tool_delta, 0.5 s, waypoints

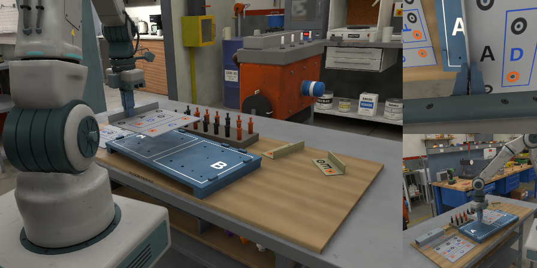R -216 261 907, 0 100 0, 76 0 -65, 3. Camera 1254, -2 35 94, 100 5 0

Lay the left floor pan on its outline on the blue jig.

R502470547500501511497
